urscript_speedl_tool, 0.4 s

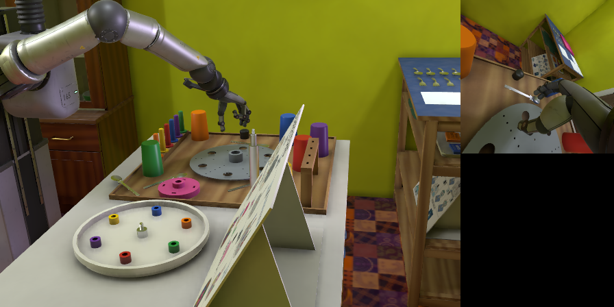R -13 454 1375, 0 100 0, 82 0 57, 57, tips 13 5 104, 20 74 105, 5 75 105, -9 34 55. Base. Camera 1336, -2 37 93, 100 4 0

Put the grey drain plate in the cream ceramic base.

speedl(in_tool([-0.086, -0.044, 0.010, 0.00, 0.00, 0.72]), a=5)
rq_move(71)
set_thumb([0.000, -0.006, 0.000])
set_index([0.000, 0.000, 0.000])
set_middle([0.000, 0.000, 0.000])
set_ring([0.000, 0.000, 0.000])
set_base([0.000, 0.000, 0.000])
